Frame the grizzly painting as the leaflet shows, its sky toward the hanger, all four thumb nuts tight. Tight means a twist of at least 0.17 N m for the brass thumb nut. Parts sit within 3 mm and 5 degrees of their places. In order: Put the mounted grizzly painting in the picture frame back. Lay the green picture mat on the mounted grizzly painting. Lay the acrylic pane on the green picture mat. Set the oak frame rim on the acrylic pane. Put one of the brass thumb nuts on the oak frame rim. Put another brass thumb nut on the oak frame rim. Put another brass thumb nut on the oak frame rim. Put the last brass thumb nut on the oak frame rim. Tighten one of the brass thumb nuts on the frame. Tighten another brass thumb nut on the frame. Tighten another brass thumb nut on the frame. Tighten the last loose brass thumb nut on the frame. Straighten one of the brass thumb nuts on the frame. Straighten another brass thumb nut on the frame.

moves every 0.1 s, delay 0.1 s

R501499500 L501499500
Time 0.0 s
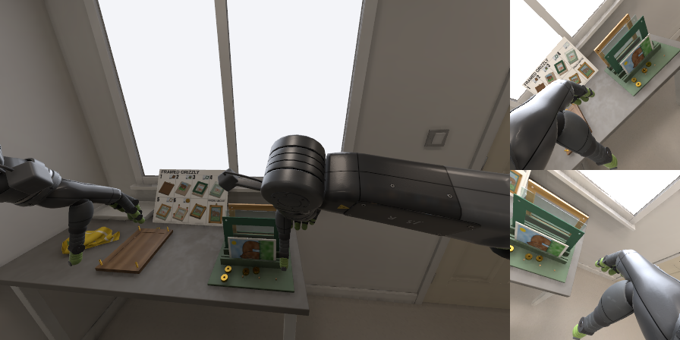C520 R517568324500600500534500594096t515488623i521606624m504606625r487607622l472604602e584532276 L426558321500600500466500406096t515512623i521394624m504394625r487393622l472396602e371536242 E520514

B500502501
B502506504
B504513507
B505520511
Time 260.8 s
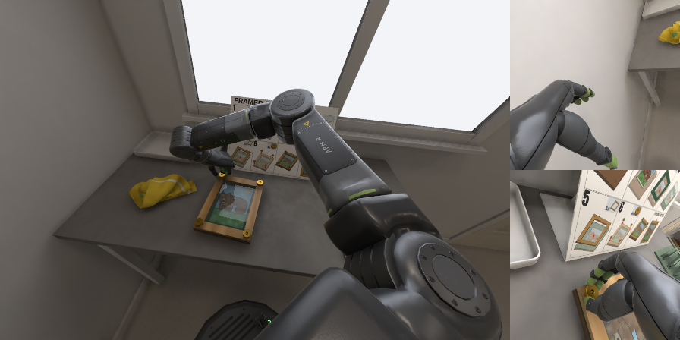C545 R476623366500600500594500535017t515531624i524562625m506562626r490540560l479540554e524549340 L380548223500600500558500418096t515512623i521394624m504394625r487393622l472396602e413527132 E464541

R500500500500559500500m500491497l500501498
R500499500500559500500
R501499500500559501500r500501498l500501498
R501499500500559501500
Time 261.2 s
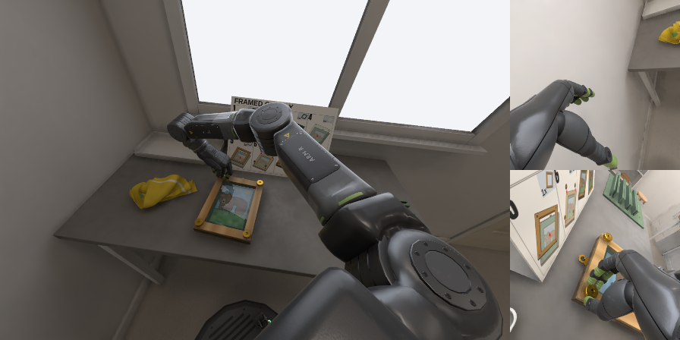C545 R476623366500600500589500454017t515531624i524562625m507562626r490541557l478541552e515556337 L380549223500600500558500418096t515512623i521394624m504394625r487393622l472396602e413527132 E464541

R501499500500557500500
R501499500500558500500r499501499
R501500501500559500500e528503509
R501500501500559501500t501512497m499493497r500501499
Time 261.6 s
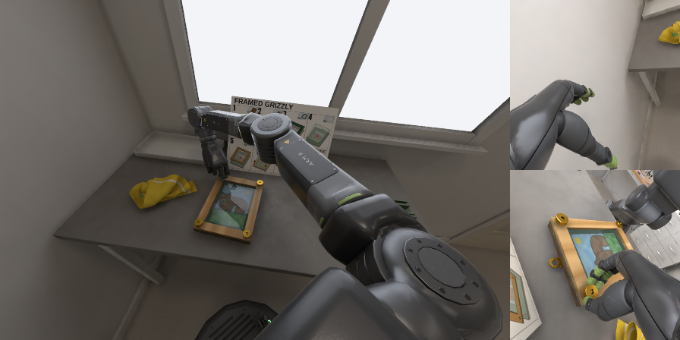C545 R476623366501600500528500404017t515531624i524562625m507562626r490542556l478542551e519560339 L380549223500600500558500418096t515512623i521394624m504394625r487393622l472396602e413527132 E464541

R501499501500559501500t501513497r500501500
R501499501500559501500t501514496i498492498m500492497
R501499501500559500500
R501499500501559500500
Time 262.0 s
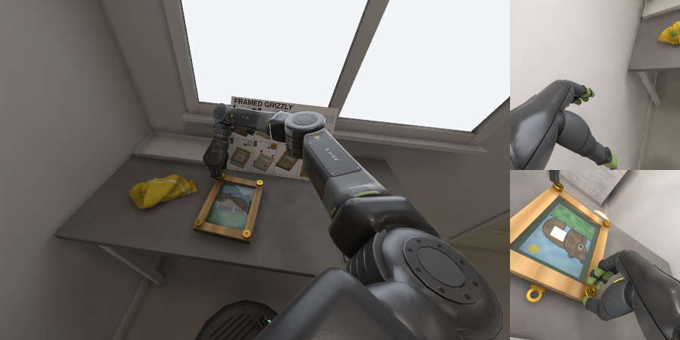C545 R476623366501600500448500414016t516531624i524563625m507562626r490543556l478542551e543559343 L380549223500600500558500418096t515512623i521394624m504394625r487393622l472396602e412527132 E464541

R501499500501559501500
R501499500501556501500
R501499501501552501500
R501499500501541501500
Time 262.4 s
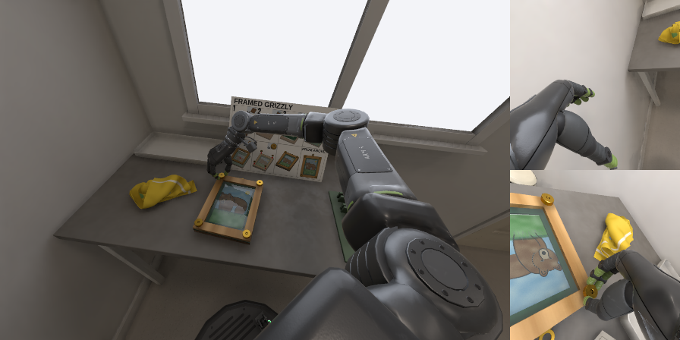C545 R476623366501600500403501475017t516531624i524563626m507562626r490543556l478542551e564555341 L380549223500600500558500418096t515512623i521394624m504394625r487393622l472396602e412527132 E464541

R500499500500523501500
Rt500512497i499493498m499493497
R500499500500501500500t499509497i499494498m499494497
hold
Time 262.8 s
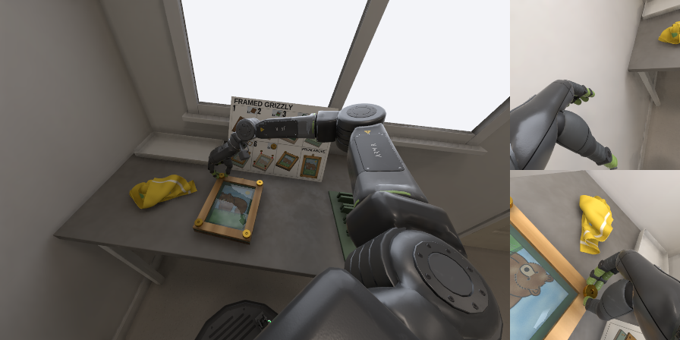C545 R476623366500600500400500496017t515530624i524562625m506561626r490543556l478542551e567552341 L380549223500600500558500418096t515512623i521394624m504394625r487393622l472396602e412527132 E464541

Rt500510497m500495498
Rt500509498i499496499m500496498
Rt500504499i500498499m500498499
Rt500499500i500501500m500501500
Ri500501500
Rt500498500i500502500m500501500
Rt500498500i500502500m500502500
Rt500496500i500504500m500505500
Rt500496500i500505500m500507500r500499502l500499501
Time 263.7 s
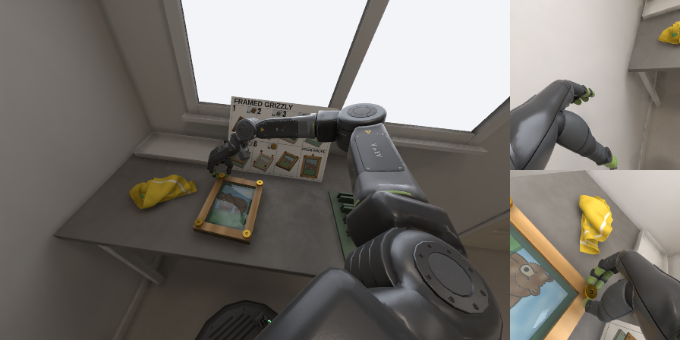C545 R476623366500600500400500496023t515527624i524565625m506564626r490543556l478542551e567552341 L380549223500600500558500418096t515512623i521394624m504394625r487393622l472396602e412527132 E464541

Rr500498506l501498505
Rm500502499r500499504l500499504
R500500500500499500500r500497504l500499503
R500500501500485500500r500498504l501498503
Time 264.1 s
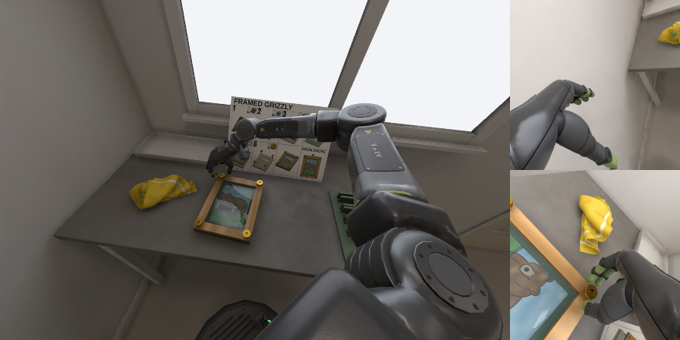C545 R476623366500600500400500495031t515524624i524570625m506570625r490541561l478540555e567552341 L380549223500600500558500418096t515512623i521394624m504394625r487393622l472396602e412527132 E464541

R501501501500467500500l501499503
R501502501500454500500
R500501500500446500500r500501501l500500501
R499500500500440500500r500501501l500500501
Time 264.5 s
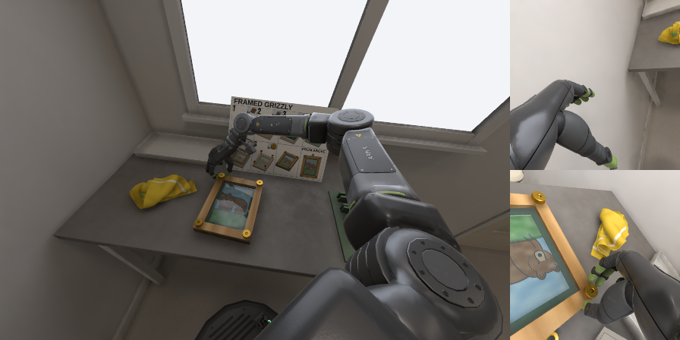C545 R476624366500600500413500451031t515524624i524570625m506570625r490539564l479539558e556558343 L380549223500600500558500418096t515512623i521394624m504394625r487393622l472396602e412527132 E464541

R499499500500437500500r500501501l500500501
R500499500500437499500
R500499500500438499500r500500501
R501499500500438499500
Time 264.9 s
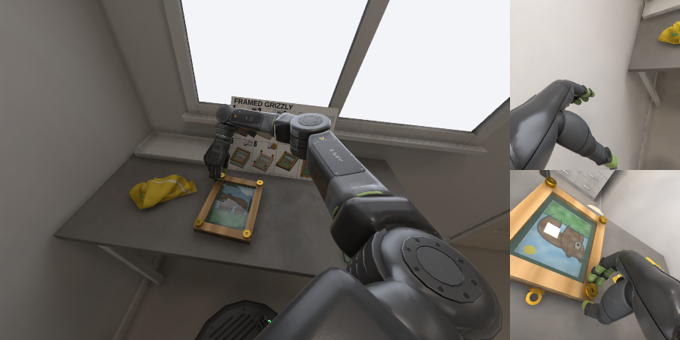C545 R476624366499600500481500402031t515524624i524570625m506570625r490540566l478539559e529561341 L380549223500600500558500418096t515512623i521394624m504394625r487393622l472396602e412527132 E464541

R501499500501437499500
R501498500501437499500
R501498501501437499500
R501499501501437499500e494478497
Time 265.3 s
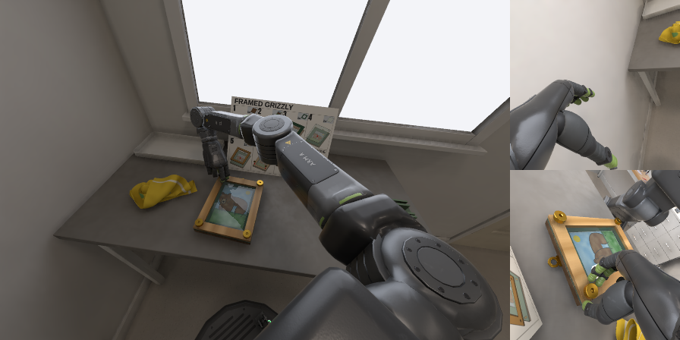C545 R476624366499600499562500422031t515524624i524570625m506570625r490540566l478539559e514559337 L380549223500600500558500418096t515512623i521394624m504394625r487393622l472396602e413527132 E464541

R502499501502437499500
R502499501501438499500
R502499501500438500500
R501499501500438500500
